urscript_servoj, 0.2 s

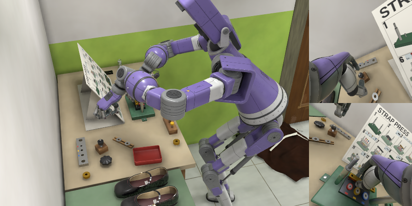R joints 93 30 -66 120 38 -92 61, 501 -20 72, 0 0 -100, 97 24 0, 9, tips 15 34 124, 24 57 126, 6 58 125, -10 43 56. L joints 130 46 -96 101 59 -86 87, 603 219 141, 0 0 -100, -87 -50 0, 20, tips 17 -22 106, 17 -71 107, 6 -43 74, -10 -40 66. Torso joints 347. Base. Camera 335 1490 1155, 4 -80 -59, -100 -2 -3
servoj([1.6215, 0.5318, -1.1509, 2.0924, 0.6622, -1.6070, 1.0586]) # right
rq_move(232) # right
set_thumb([0.015, 0.034, 0.124]) # right
set_index([0.024, 0.057, 0.126]) # right
set_middle([0.006, 0.058, 0.125]) # right
set_ring([-0.010, 0.043, 0.056]) # right
servoj([2.2760, 0.8067, -1.6834, 1.7682, 1.0238, -1.4927, 1.5153]) # left
rq_move(203) # left
set_thumb([0.017, -0.022, 0.106]) # left
set_index([0.017, -0.071, 0.107]) # left
set_middle([0.006, -0.043, 0.074]) # left
set_ring([-0.010, -0.040, 0.066]) # left
set_torso([0.347])
set_base([0.000, 0.000, 0.0000])

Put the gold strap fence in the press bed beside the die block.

servoj([1.6162, 0.5350, -1.1582, 2.0945, 0.6495, -1.5968, 1.0521]) # right
rq_move(255) # right
set_thumb([0.017, 0.053, 0.117]) # right
set_index([0.022, 0.047, 0.122]) # right
set_middle([0.005, 0.049, 0.121]) # right
set_ring([-0.010, 0.042, 0.056]) # right
set_middle([0.007, -0.043, 0.074]) # left
set_ring([-0.010, -0.041, 0.066]) # left
set_base([0.000, 0.000, -0.0002])
